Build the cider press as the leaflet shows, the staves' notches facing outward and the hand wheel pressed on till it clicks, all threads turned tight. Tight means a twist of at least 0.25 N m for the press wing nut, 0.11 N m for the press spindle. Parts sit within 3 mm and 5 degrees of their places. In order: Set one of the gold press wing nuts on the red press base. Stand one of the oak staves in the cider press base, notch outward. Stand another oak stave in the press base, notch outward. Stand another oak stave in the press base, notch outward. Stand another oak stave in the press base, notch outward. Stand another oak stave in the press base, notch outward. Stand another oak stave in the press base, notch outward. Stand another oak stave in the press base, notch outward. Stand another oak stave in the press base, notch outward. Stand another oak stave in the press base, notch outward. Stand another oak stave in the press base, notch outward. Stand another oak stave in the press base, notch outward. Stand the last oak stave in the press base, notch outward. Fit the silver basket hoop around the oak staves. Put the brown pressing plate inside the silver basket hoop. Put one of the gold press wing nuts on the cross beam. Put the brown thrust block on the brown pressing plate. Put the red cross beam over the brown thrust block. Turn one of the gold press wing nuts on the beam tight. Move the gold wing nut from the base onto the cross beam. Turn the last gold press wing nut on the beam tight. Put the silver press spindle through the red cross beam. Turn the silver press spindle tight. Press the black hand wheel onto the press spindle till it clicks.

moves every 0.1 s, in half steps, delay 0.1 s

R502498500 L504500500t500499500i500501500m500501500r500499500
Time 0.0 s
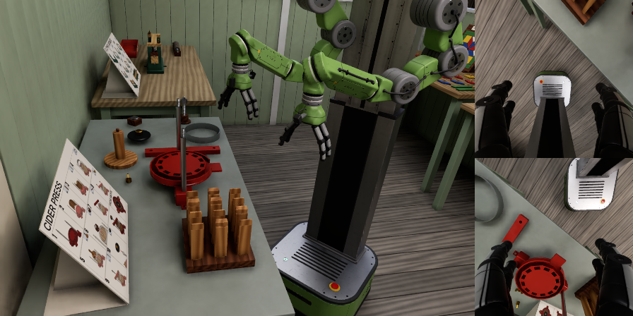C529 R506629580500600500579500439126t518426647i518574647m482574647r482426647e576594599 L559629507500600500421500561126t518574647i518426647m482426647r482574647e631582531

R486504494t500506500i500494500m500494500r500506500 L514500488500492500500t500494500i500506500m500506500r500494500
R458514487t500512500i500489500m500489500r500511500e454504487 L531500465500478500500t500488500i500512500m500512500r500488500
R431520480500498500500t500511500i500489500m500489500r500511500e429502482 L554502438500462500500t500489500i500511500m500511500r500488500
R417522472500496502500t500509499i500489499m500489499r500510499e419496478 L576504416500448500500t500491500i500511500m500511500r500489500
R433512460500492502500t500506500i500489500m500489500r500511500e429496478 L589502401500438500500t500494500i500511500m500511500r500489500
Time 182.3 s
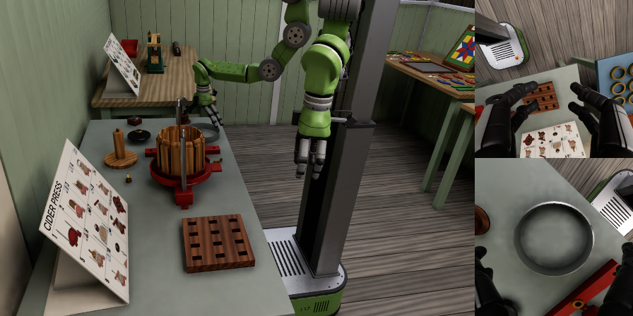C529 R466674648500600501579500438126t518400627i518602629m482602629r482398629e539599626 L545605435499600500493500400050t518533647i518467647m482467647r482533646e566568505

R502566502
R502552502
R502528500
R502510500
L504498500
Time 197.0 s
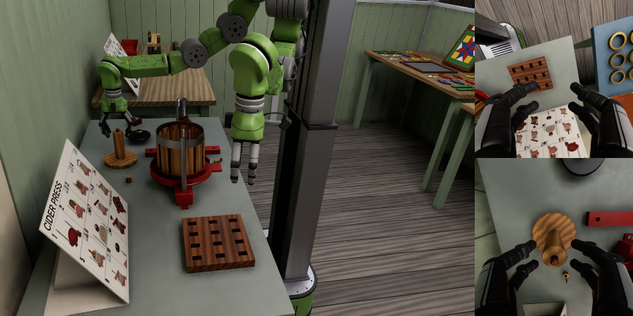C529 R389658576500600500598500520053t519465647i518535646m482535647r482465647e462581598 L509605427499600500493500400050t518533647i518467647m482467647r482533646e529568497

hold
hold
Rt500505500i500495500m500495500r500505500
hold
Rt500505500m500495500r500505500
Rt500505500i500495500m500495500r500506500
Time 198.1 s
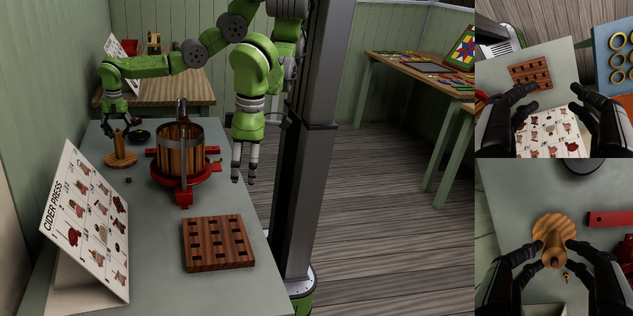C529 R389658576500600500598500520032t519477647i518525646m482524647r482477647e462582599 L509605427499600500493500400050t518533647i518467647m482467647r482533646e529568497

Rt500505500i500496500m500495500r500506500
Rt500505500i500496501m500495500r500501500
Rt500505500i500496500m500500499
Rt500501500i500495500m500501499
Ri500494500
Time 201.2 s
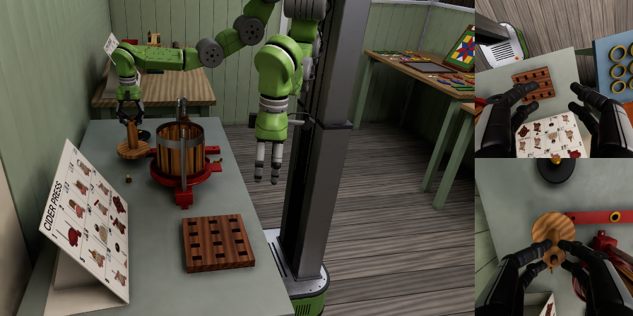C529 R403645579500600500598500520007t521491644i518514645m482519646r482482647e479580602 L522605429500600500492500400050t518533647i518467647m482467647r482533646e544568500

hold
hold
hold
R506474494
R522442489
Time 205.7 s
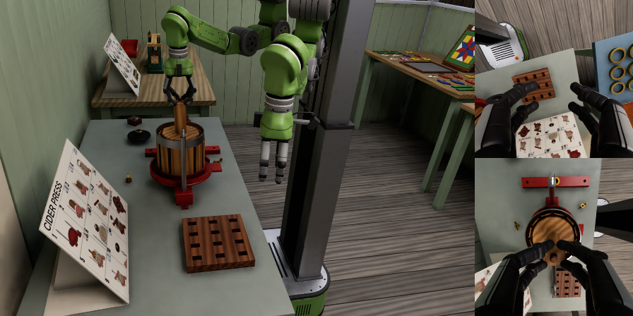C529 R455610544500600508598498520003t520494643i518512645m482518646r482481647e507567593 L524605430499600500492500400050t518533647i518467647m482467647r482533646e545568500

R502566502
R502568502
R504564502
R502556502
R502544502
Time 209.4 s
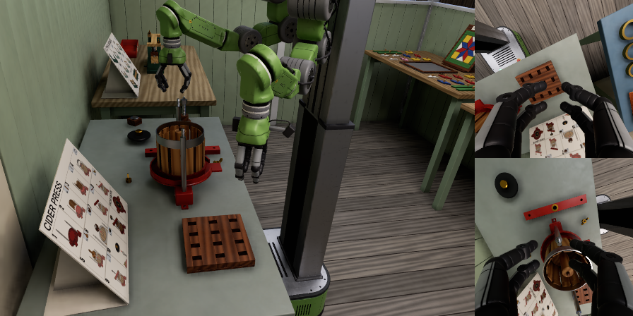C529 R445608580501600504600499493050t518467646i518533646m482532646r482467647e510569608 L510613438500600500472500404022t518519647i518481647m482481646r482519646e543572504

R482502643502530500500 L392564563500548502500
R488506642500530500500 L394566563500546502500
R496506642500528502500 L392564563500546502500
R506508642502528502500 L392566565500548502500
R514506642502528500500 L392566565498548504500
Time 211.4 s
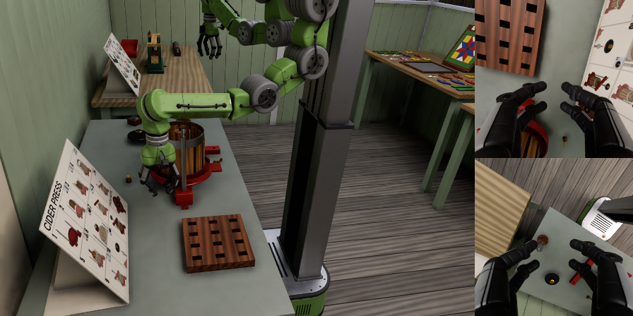C529 R469604691500600500569500428050t518467646i518533646m482532646r482467647e516566635 L451650472500600500408500461022t518519647i518481647m482481646r482519646e520586506

hold
hold
hold
R504500498
hold
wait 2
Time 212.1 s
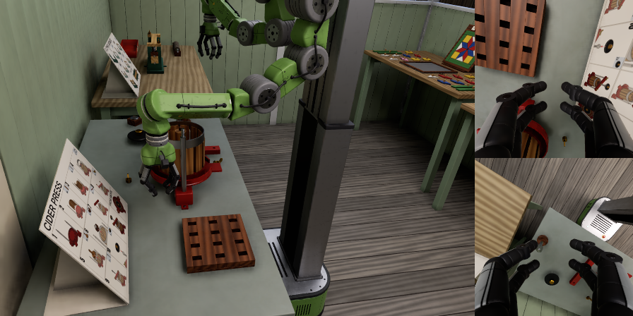C529 R470604690500600500569500428050t518467646i518533646m482532646r482467647e516566634 L451650472500600500408500461022t518519647i518481647m482481646r482519646e520586506

B501497500
B505489500
B512477500
B519465500
B525455500
B529447500
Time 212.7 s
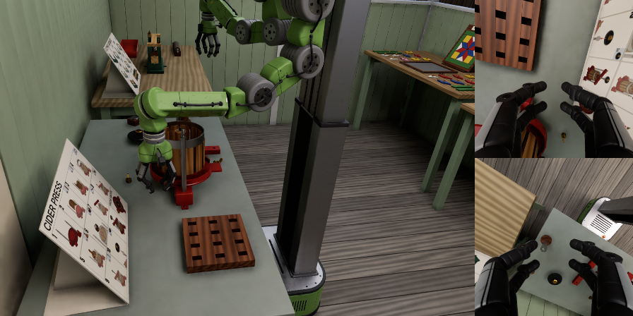C529 R465603696500600501569501428050t518467646i518533646m482532646r482467647e511566642 L446650478499600501408500461022t518519647i518481647m482481646r482519646e514586513

B531443500
B532441500
B531443500
B528447500
B524454500
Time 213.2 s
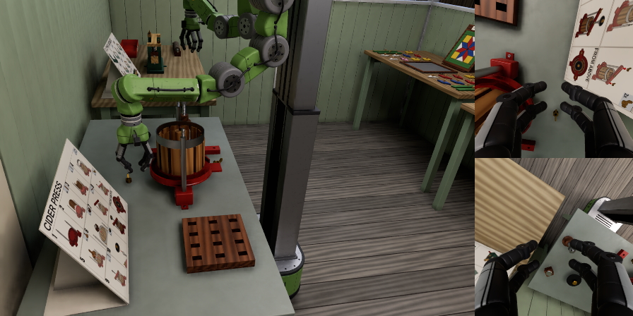C529 R442604723500600500569500428050t518467646i518533646m482532646r482467647e490566666 L423650504500600500408500461022t518519647i518481647m482481646r482519646e493586538

R506496494 B520464500
R506496494 B514475500
B507487500
hold
hold
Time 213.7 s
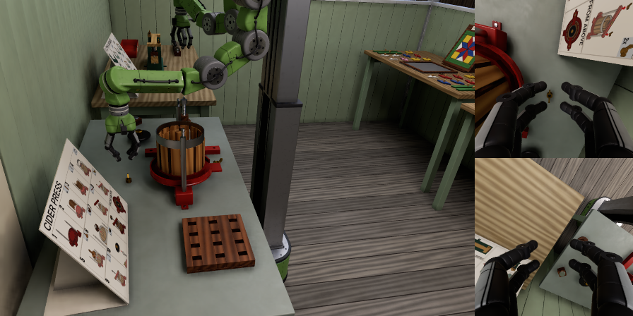C529 R430604737500600500569499428050t518467646i518533646m482532646r482467647e478566680 L411650519500600499408500461022t518519647i518481647m482481646r482519646e481586552

hold
hold
hold
hold
hold
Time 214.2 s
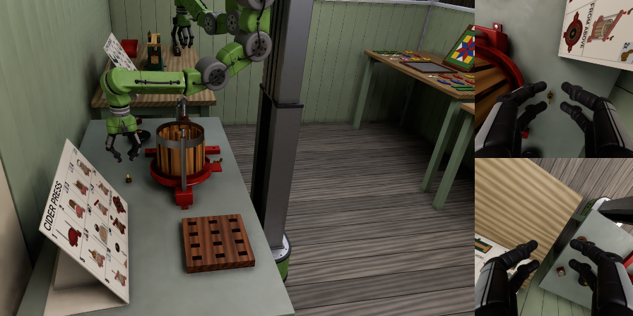C529 R431604736500600500569500428050t518467646i518533646m482532646r482467647e478566681 L412650518500600500408500461022t518519647i518481647m482481646r482519646e481586552

hold
hold
hold
L498514514
L493532536
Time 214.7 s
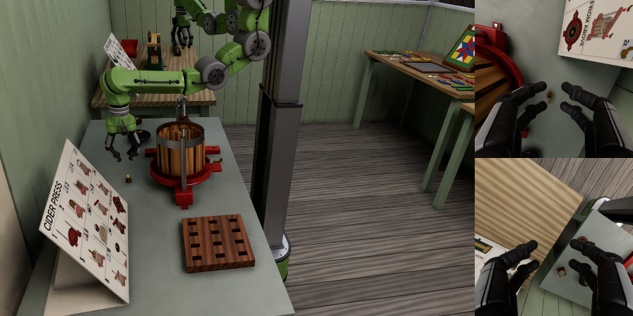C529 R431604736500600500569500428050t518467646i518533646m482532646r482467647e478566681 L412650518500600500408500461022t518519647i518481647m482481646r482519646e481586552

L488554558
L486566570
L488568572
L490558562
L493542544
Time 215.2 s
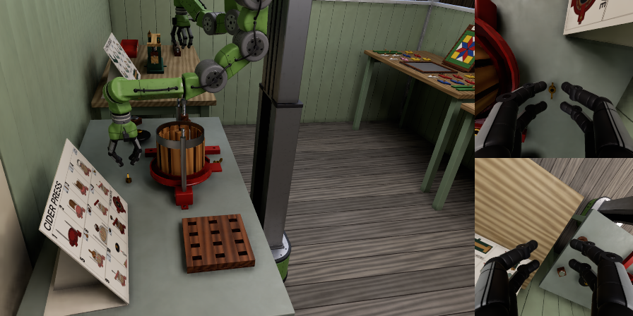C529 R431604736500600500569500428050t518467646i518533646m482532646r482467647e478566681 L409664532501600500408501461022t518519647i518481647m482481646r482519646e481590557

L495528530
L498514514
hold
L502498500
hold
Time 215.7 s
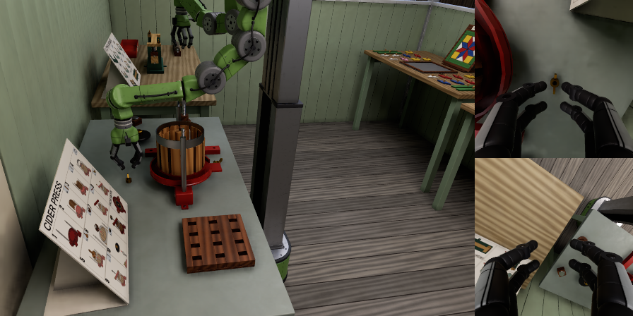C529 R431604736500600500569500428050t518467646i518533646m482532646r482467647e478566681 L407671539500600500408500461022t518519647i518481647m482481646r482519646e480592559

hold
L500520498502504500500
L498540498502508500500
L500554498
L500554500500504502500
L502546500
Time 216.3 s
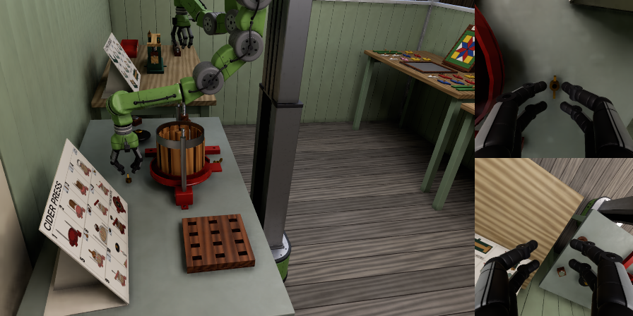C529 R431604736500600500569500428050t518467646i518533646m482532646r482467647e478566681 L407677539500600501406501465022t518519647i518481647m482481646r482519646e478593558

L502532498
L502516500
L502506500
L502500500
hold
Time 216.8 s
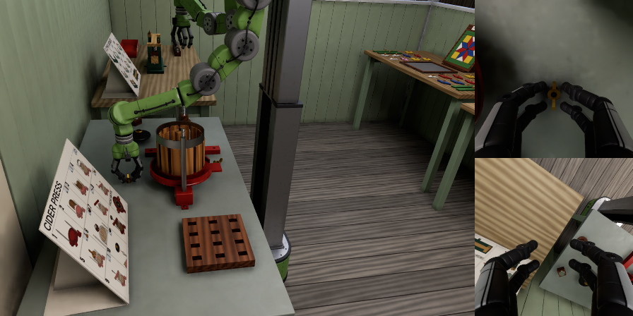C529 R431604736500600500569500428050t518467646i518533646m482532646r482467647e478566681 L407685539500600501406500465022t518519647i518481647m482481646r482519646e476593557

hold
hold
hold
L502498498
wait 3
Lt500495500i500505500m500504500r500496500
hold
Lt500495500i500505500m500504500r500496500
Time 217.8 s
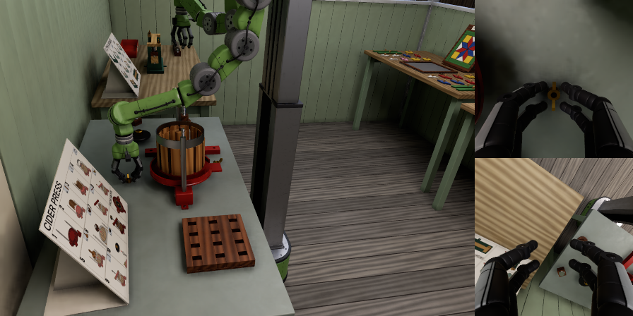C529 R431604736500600500569500428050t518467646i518533646m482532646r482467647e478566681 L407685539500600501406500465018t518516647i518483647m482483646r482517646e476593557

Lt500495500i500505500m500504500r500496500
Lt500495500i500505500m500504500r500496500
Lt500495500i500505500m500504500r500496500
Lt500495500i500505500m500504500r500495500
Lt500495500i500506500m500504500r500495500
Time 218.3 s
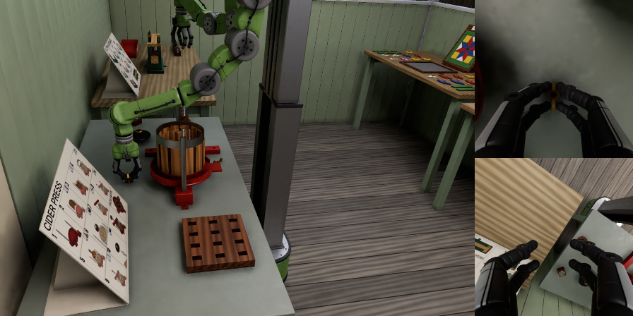C529 R431604736500600500569500428050t518467646i518533646m482532646r482467647e478566681 L407685539500600501406500465003t518509647i518490647m482489646r482511646e476593557

Lt500500499i500501499m500504500r500495500
Lt500498499i500503499m500501500r500499500
Lt500492496i500512495m500509496r500491496
Lt500485493i500521490m500518491r500482490
Lt500481491i500526486m500524487r500476487
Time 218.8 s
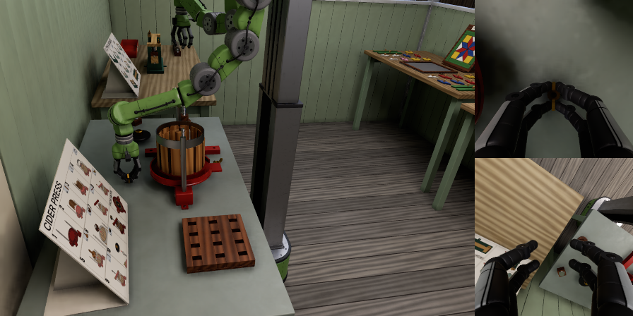C529 R431604736500600500569500428050t518467646i518533646m482532646r482467647e478566681 L407685539500600501406500465000t518508647i518491647m482491646r482508646e476593557

Lm500523488
Li500526486m500522488r500478488
Lt500483491
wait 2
R489514480500498500500t500494500i500505500m500506500r500494500 L502474498
R475532459500494500500t500492500i500508500m500509500r500492500 L504448492500498500500
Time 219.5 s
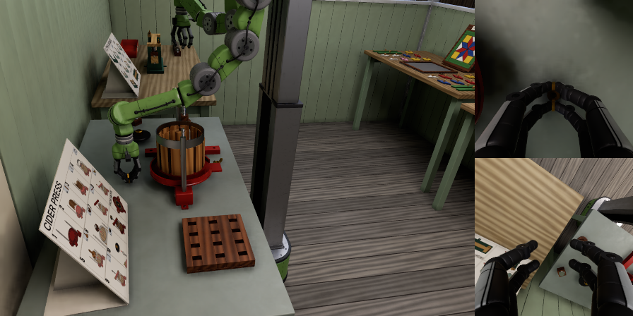C529 R431604736500600500569500428050t518467646i518533646m482533646r482467647e478566681 L407685539500600501406500465000t518507647i518492647m482492646r482507646e476593557

R458552435500490500500t500493500 L513424468500492500500
R446562420500488500500m500504500r500496500 L528416443500486500500
R439572408500488500500 L546410425500480500500
R437574406500488502500e499546474 L559410414500476498500
R437576406500488502500e495542478 L569412412500474498500
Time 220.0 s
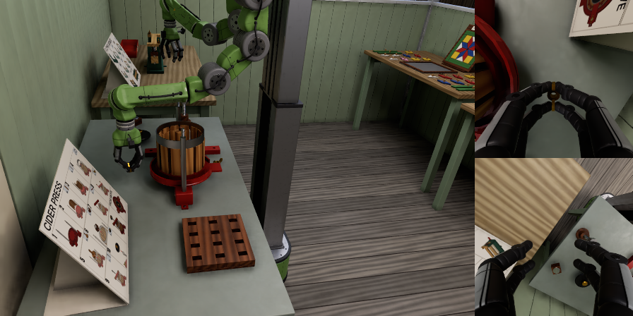C529 R418619718501600501575499434065t518459646i518541646m482541646r482460647e477577675 L413665527499600500410499455000t518507647i518492647m482492646r482507646e484592556

R437578408498488502500e489542482 L575414414500472498500
R435580410498488502500e484540486 L582420418500472496500
R433578412498488504500e478536487 L584418417500472496500
R433580414500488504500 L588418421500470498500
R434584418500490502500 L590418425502470498500
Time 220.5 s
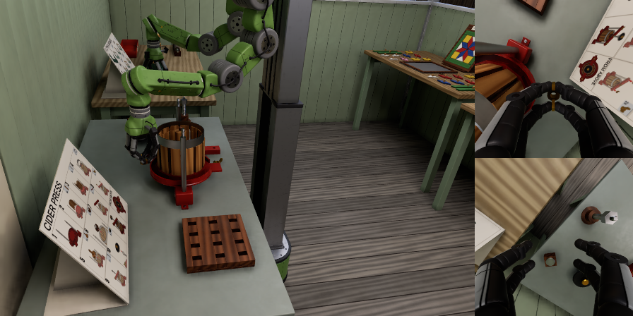C529 R401640695501600500582499443066t518459646i518541646m482541646r482459647e473586671 L433644506499600500424499435000t518507647i518492647m482492646r482507646e493588553

R434586422498492502500 L594420427502470498500
R434586426498492504500 L596420429500470496500
R438580434498492504500 L600422435500470496500
R446570444498494504500 L604422439500472498500
R461552459 L608424445500472498500
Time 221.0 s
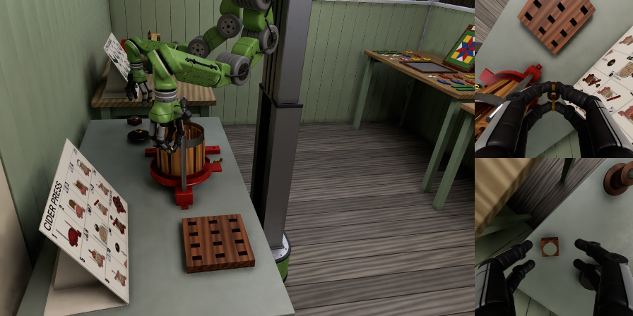C529 R384661676502600500586499449066t518459646i518541646m482541646r482459647e461592668 L456624488499600500443500418000t518507647i518492647m482492646r482507646e499581550

R475534475500498504500 L611426449500472498500
R490516490 L605432457502474498500
R498504498 L595440465502478498500
L571456476500484496500e512470488
L548470485500490498500e506486490
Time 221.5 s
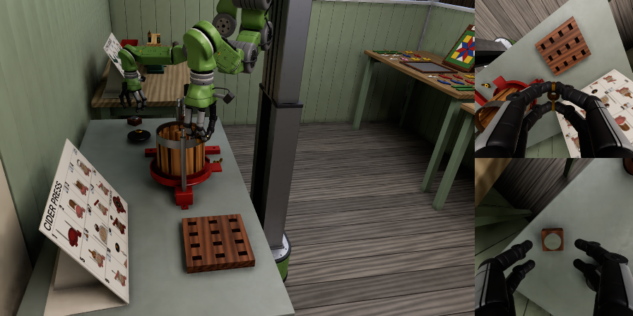C529 R380668671500600500587500450066t518459646i518541646m482541646r482459647e455592666 L481607477499600501462500407000t518507647i518492647m482492646r482507646e505570546

L524484491500494498500e502496492
Le500498496
hold
hold
hold
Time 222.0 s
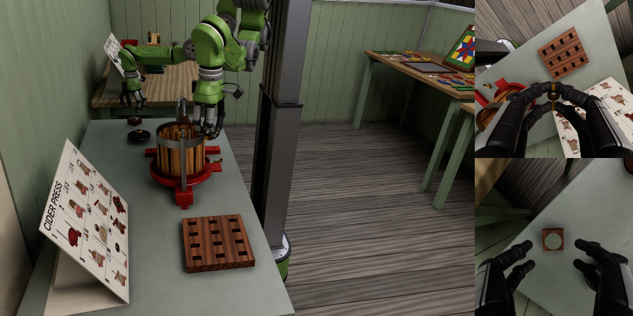C529 R379668671500600500587500450066t518459646i518541646m482541646r482459647e455592666 L485605475500600500466500406000t518507647i518492647m482492646r482507646e505568545

hold
L502498504
R500498504
hold
hold
hold
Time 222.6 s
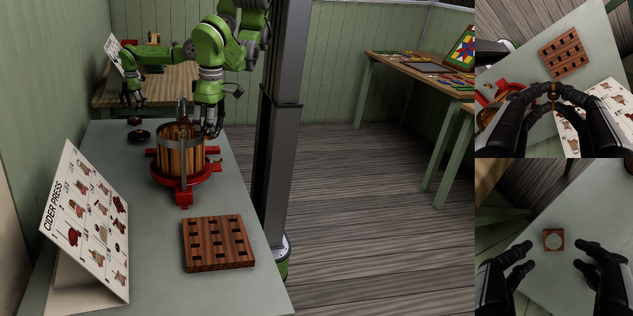C529 R379668671500600500587500450066t518459646i518541646m482541646r482459647e455592666 L485605476500600500466500406000t518507647i518492647m482492646r482507646e506568545

R502524502500498500500
R500548506500496500500
R502564506
R500564504
R502556500
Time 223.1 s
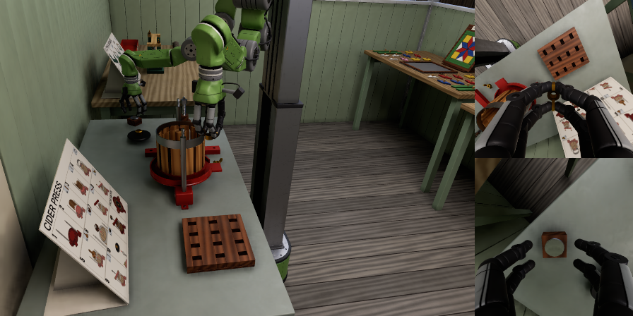C529 R379676672501600500588500452066t518459646i518541646m482541646r482459647e453592667 L485605476500600500466500406000t518507647i518492647m482492646r482507646e506568545

R502542500
R502522500
hold
hold
hold
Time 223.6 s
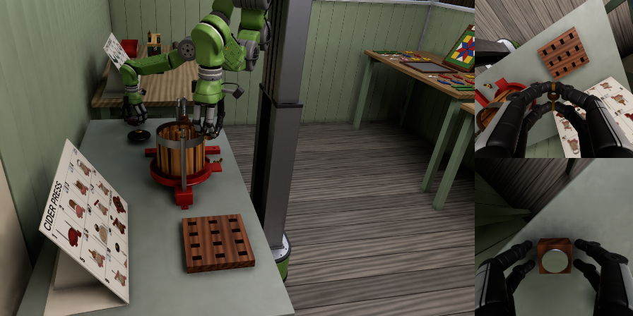C529 R379685672500600500588500452066t518459646i518541646m482541646r482459647e450592667 L485605476500600500466500406000t518507647i518492647m482492646r482507646e506568545

Rt500503500i500497500m500497500r500503500
Rt500505500i500495500m500495500r500505500
Rt500505500i500495500m500495500r500505500
Rt500505500i500495500m500495500r500505500
Rt500505500i500495500m500495500r500505500
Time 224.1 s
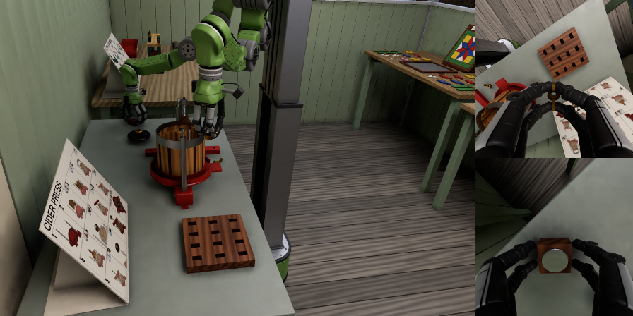C529 R379685672500600500588500452057t518464647i518537647m482536647r482464647e450593667 L485605476500600500466500406000t518507647i518492647m482492646r482507646e506568545

Rt500505500i500495500m500495500r500505500
Rt500505500i500495500m500495500r500505500
Rt500505500i500495500m500495500r500505500
Rt500501500i500498500m500498500r500502500
Rt500507498i500489497m500489497r500511497
Rt500514496i500479494m500479494r500520494
Rt500518495i500474492m500474492r500526492
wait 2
R502478500t500517495
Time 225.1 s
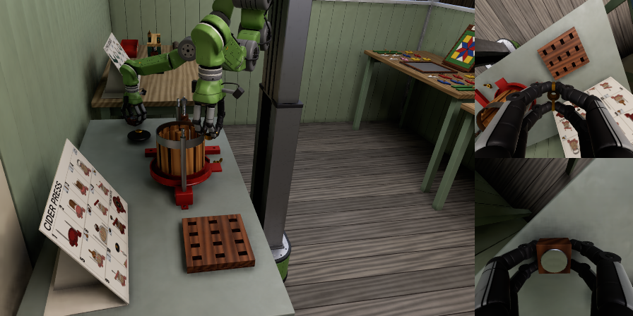C529 R379685672500600500588500452044t518470646i518531646m482531646r482470646e450593667 L485605476500600500466500406000t518507647i518492647m482492646r482507646e506568545

R502460496500498500500
R505452478500492500500
R513452454500484500500
R516446425500474500500
R519438407500466498500
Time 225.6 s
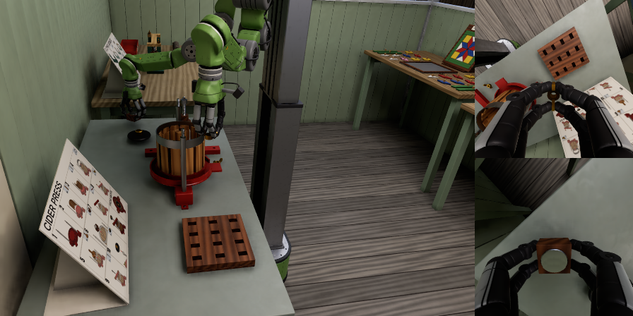C529 R380677667500600500590500457044t518471646i518531646m482531646r482470646e455593665 L485604476500600500466500406000t518507647i518492647m482492646r482507646e506568545

R519438405498464498500
R518446417498470498500
R512460440498478500500 Li500526485m500523487r500479489
R507472462500484500500
R505486482 L502498504
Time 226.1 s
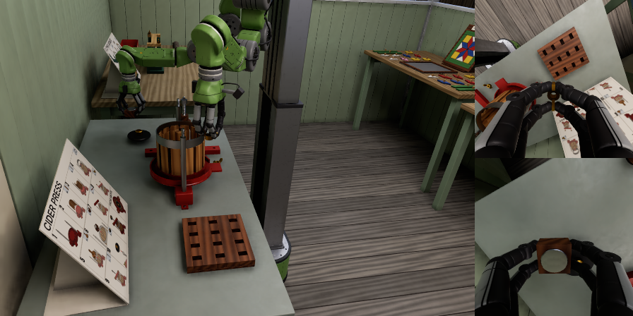C529 R384663646500600500598500482044t518471646i518531646m482531646r482470646e460592659 L485605475500600501466500406000t518507647i518492647m482492646r482507646e506568545

hold
hold
hold
hold
hold
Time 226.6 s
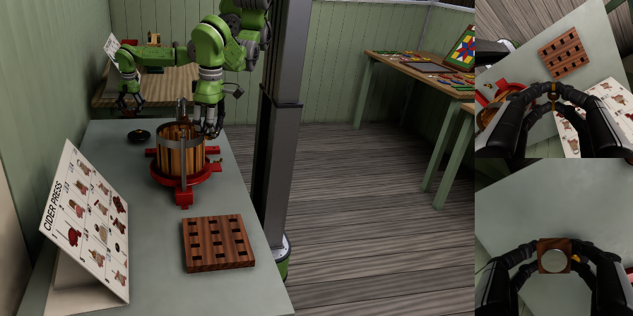C529 R384661644500600500599500485044t518471646i518531646m482531646r482470646e460592658 L485605476500600500466500406000t518507647i518492647m482492646r482507646e506568545

B495504500
B487512500
B477521499
B468529499
B460535499
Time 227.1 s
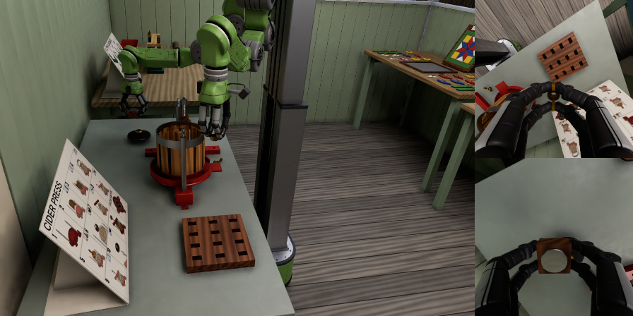C529 R391662641501600500599499485044t518471646i518531646m482531646r482470646e466592655 L491604473501600500465500406000t518507647i518492647m482492646r482507646e511568542

B454541499
B450544499
B449545499
B450544499
B452543498
